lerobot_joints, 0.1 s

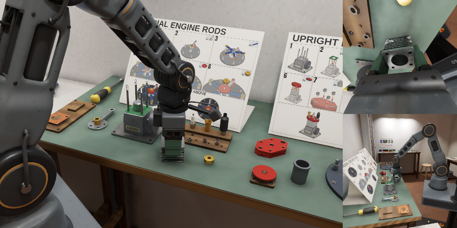R joints -5 17 121 0 42 -135, 435 33 40, 0 0 -100, -64 -77 0, 58. Torso joints 462. Base. Camera -5 -469 488, 57 66 -48, 76 -65 2
{"j1.pos": -5.1, "j2.pos": 16.8, "j3.pos": 121.4, "j4.pos": -0.2, "j5.pos": 41.9, "j6.pos": -135.1, "grip.pos": 62, "t1.pos": 461.5, "forward.pos": 0.0, "left.pos": 0.0, "turn_left.pos": 0.0}

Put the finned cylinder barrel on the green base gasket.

{"j1.pos": -5.1, "j2.pos": 15.6, "j3.pos": 121.1, "j4.pos": -0.2, "j5.pos": 43.3, "j6.pos": -135.1, "grip.pos": 54, "t1.pos": 461.6, "forward.pos": 0.1, "left.pos": 0.0, "turn_left.pos": 0.0}
